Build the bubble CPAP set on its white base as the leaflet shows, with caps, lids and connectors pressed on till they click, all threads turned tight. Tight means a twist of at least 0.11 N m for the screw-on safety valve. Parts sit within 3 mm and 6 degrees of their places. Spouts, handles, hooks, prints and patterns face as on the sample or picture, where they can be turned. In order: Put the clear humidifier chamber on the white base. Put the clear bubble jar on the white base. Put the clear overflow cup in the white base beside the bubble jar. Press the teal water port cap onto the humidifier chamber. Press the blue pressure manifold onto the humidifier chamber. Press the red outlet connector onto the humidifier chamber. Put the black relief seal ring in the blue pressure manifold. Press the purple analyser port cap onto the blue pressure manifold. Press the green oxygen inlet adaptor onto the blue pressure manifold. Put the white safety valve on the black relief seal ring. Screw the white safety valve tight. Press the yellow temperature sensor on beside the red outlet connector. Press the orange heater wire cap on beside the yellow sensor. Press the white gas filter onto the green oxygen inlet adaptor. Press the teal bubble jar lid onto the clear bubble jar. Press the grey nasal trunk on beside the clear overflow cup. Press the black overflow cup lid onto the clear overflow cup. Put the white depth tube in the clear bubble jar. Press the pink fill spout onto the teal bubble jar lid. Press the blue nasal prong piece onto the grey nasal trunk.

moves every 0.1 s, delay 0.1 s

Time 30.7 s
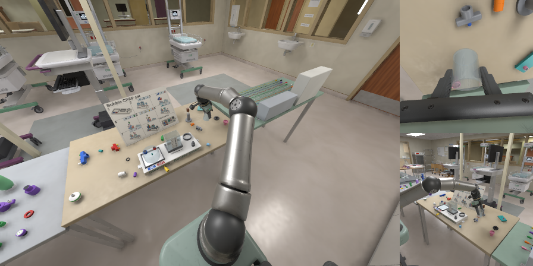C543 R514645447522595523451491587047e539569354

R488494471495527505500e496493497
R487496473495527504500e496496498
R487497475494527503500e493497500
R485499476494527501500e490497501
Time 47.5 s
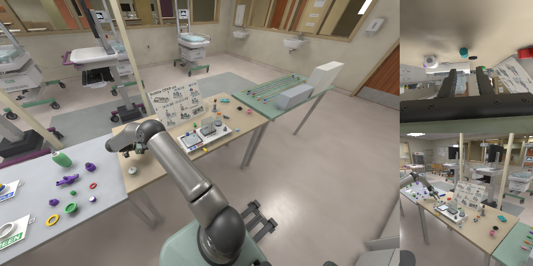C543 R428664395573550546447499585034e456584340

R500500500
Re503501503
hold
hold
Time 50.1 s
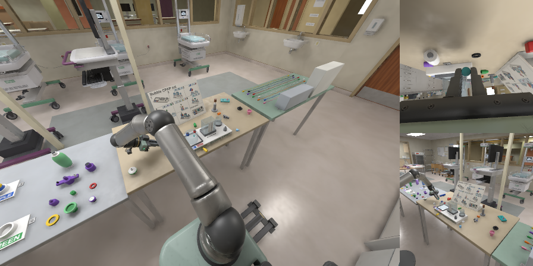C543 R436659396565564542448496585015e468572343

R537467505490503525500
R538472505489503526500
R538479505488503526500e571470490
R538484505488503526500e569481491
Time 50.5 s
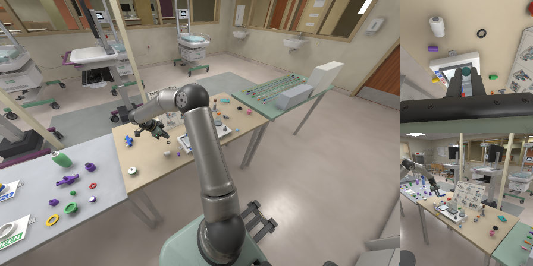C543 R450646397541586531453491588015e498550340

R539490505487503526500
R538494505487503526500
R538498506487504525500
R538501505486504525500
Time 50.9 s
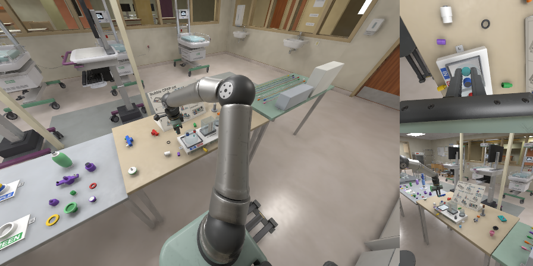C543 R469640400500600510461491592015e528544336

R537503505486503525500
R537506505487503524500e563538505
R529511504490502519500e550538506
R520514503493501513500
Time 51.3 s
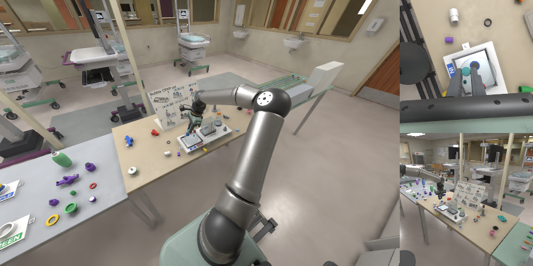C543 R485641402463592491469497595015e556556338

R509510501496501506500
R503504500
hold
hold
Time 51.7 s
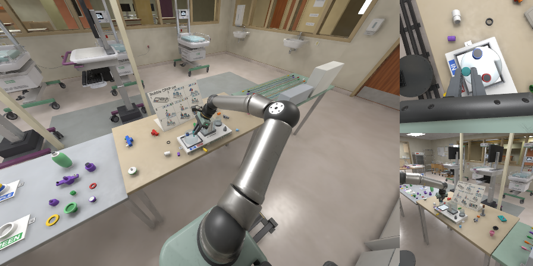C543 R491645402452586485470500595015e565564339

hold
R500501501
R501502501499499500500
R501504501
R500505500
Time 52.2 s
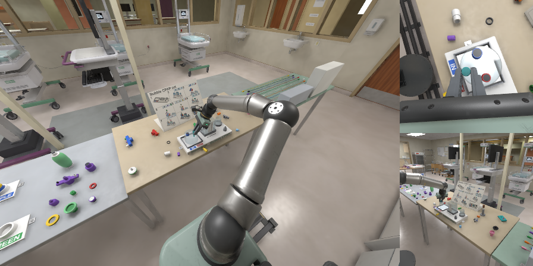C543 R491645403452586485470500595015e565565339

R500505500
R500506500
R500506500
R500505500
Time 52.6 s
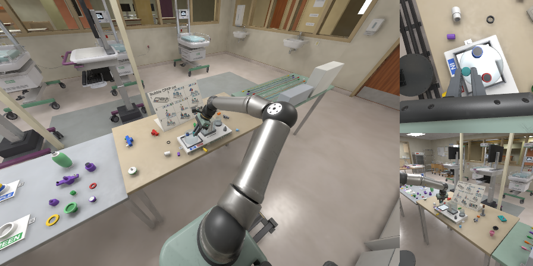C543 R491648403452586484469501595015e565566340

R500505500
R500506500
R500506500
R500507500
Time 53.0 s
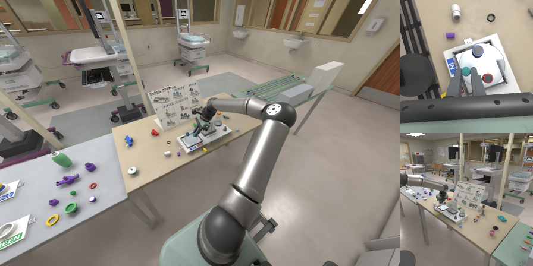C543 R491650403452586484469500595015e565567341

R501510500
R501512500
R500514500
R500516500
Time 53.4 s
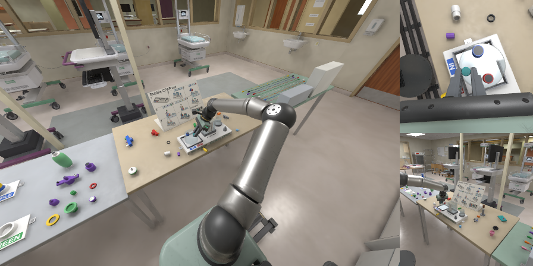C543 R491650403451586484469500595015e565568342

R500501501500500500500
R500501501500500499500
R500501500500500498500
hold
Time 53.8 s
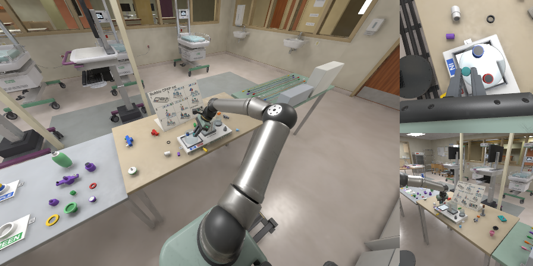C543 R491650403451586484469500595015e566568341

hold
hold
R500501500500500499510
R501501500
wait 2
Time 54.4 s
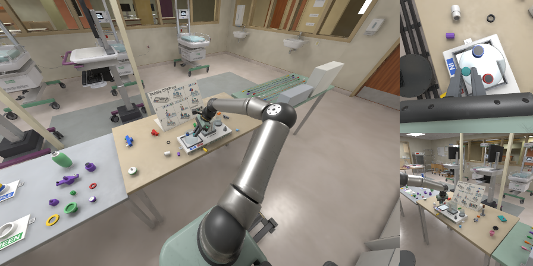C543 R491650403451586484469500595015e565567341

hold
R500500500500500499500
hold
R502492500
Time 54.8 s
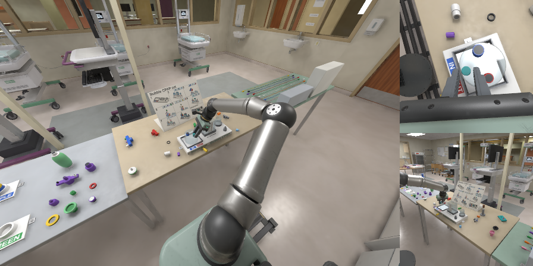C543 R491650403452586484469500595025e565567341

R504481501500500500529
R491481502500504498500
R468491503500511495500
R452499503500514493500
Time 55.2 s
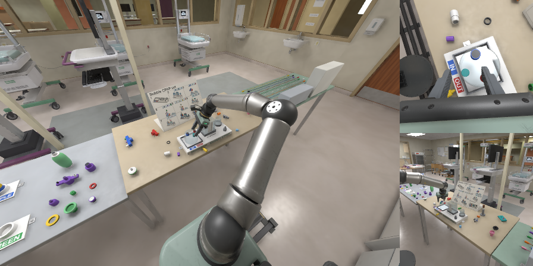C543 R488644404453587487474501597054e563564339

R449500503500515493500
R450501502500516493500
R449501502501516494500
R449501502502516495500
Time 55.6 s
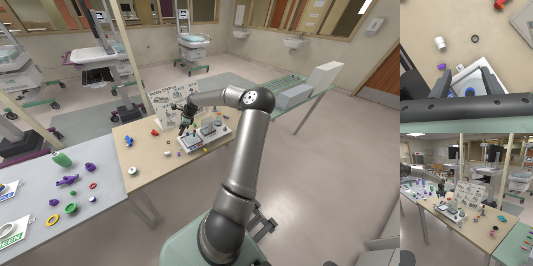C543 R466644405461592497498503600054e545555343

R450501503502516495500
R450502503502516495500
R449504502502516496500
R449506502503516496500e451502501
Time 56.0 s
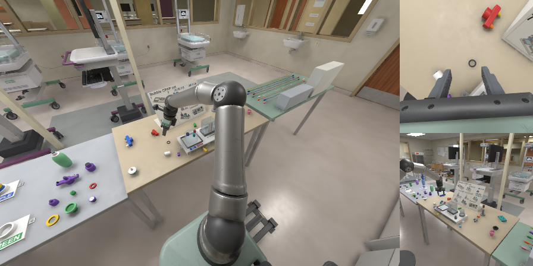C543 R443645406469595508523499597054e522551344

R450508503503516496500e450505500
R451509503503516497500e449508498
R451510502504516498500
R451512502504516499500
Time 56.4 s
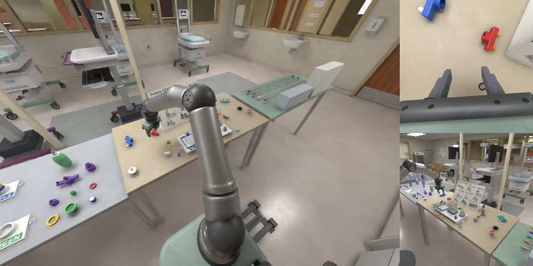C543 R423648407476596517543494590054e500553344

R450513502504516499500
R451514502505516499500
R452515502505516499500
R453516503505515500500
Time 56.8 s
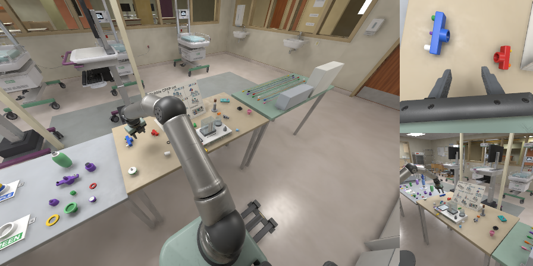C543 R398655408485594530566487574054e476562341

R455516503505514500500
R461514502505513500500
R470511501504510501500
R482507501502506501500
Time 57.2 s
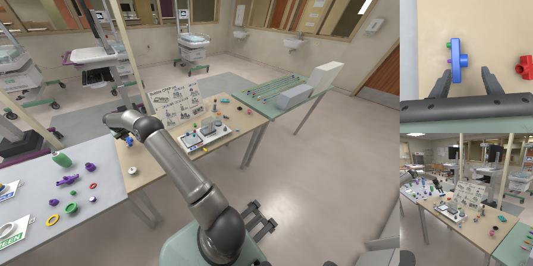C543 R380661409492592538579483558054e456578337

R493503501
hold
hold
R500501500
R501505502501499500500
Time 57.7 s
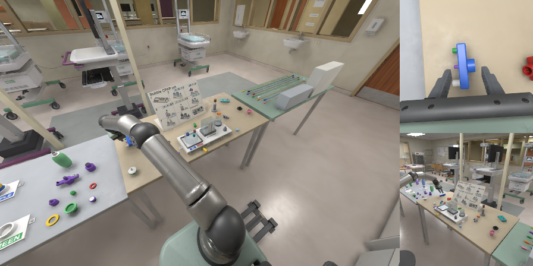C543 R376662409493591540582482555054e452584335

R501510504502499500500
R500513505
R500515505
R500513505
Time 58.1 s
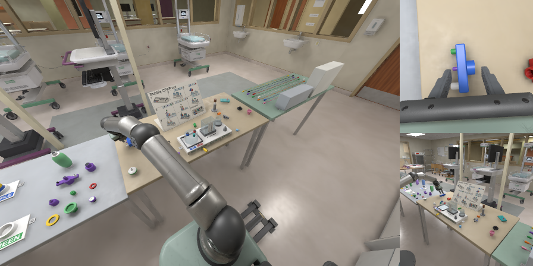C543 R377666411492591541581482556054e451586336

R500509504
R500506502
R500503501
hold
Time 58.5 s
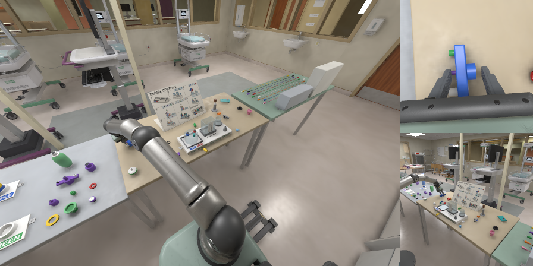C543 R377671412492591541581482556054e451590337

R500501500
R500501500500500500460
R500500500500500500460
R500500500500500500460
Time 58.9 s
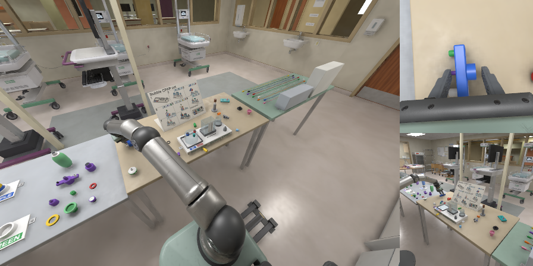C543 R377671412492591541581482556052e451590337

R500500500500500500490
R500500500500500500490
R500500500500500500490
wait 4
R503490497
R509480495
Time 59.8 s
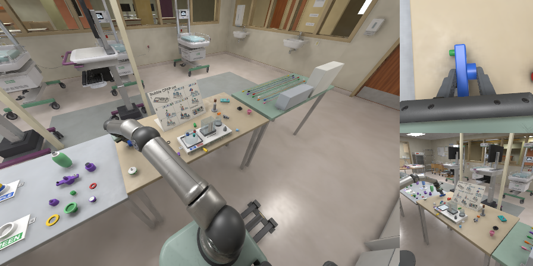C543 R377671412492591541581482556035e451590337

R525481494
R541491495500501500500
R548496495e529458500
R549498494500501500500
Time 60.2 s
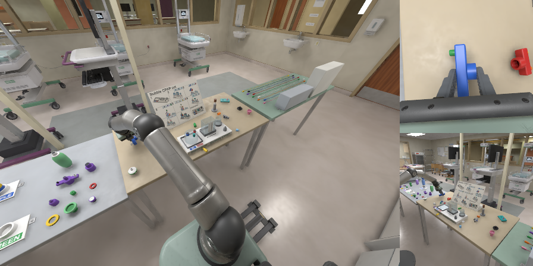C543 R390664410492590542581482555035e457574335

R550500495
R549501495499501500500
R548503496499502499500
R544505496
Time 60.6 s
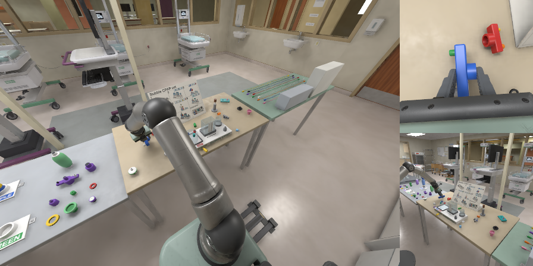C543 R412664407492591542582482554035e469559334

R534508497500501500500
R524510498
R512507499
hold
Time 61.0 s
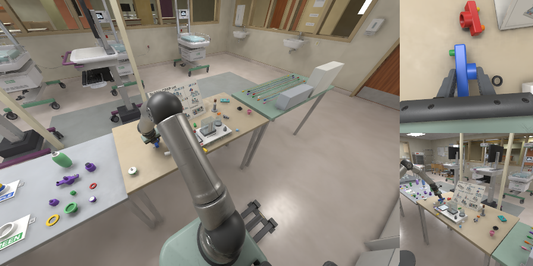C543 R426668406493591542583482553035e475554333

R500500500
hold
R500500500
R499503500
R499506499
R500505500500499500500
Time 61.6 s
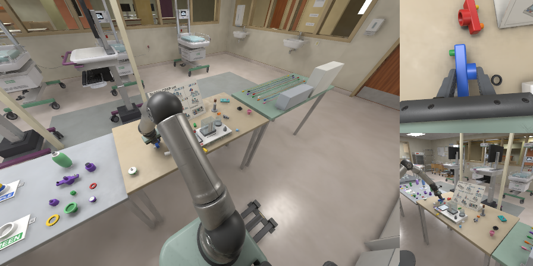C543 R426669406493591542583482553035e475554333

hold
hold
R500501500
R500503500
